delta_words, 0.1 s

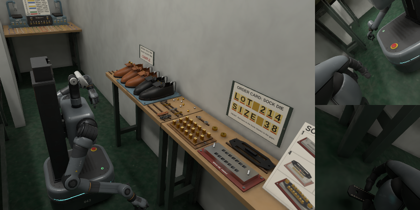R -66 1417 1092, 0 100 0, 100 0 -7, 8, tips 17 28 108, 25 60 109, 6 45 63, -13 42 57. L -527 1009 1832, 2 100 1, -64 0 77, 45, tips 17 -4 124, 27 -88 125, 6 -44 75, -13 -40 66. Base. Camera 1485, 2 48 88, 100 -3 0

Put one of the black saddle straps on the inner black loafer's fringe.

R left 6 up 18 near 8 tipaway 0 close 8t501506497i499493497m500500500r500500500 L close 1t500500500i500500500m500500500r500500500 B500500500
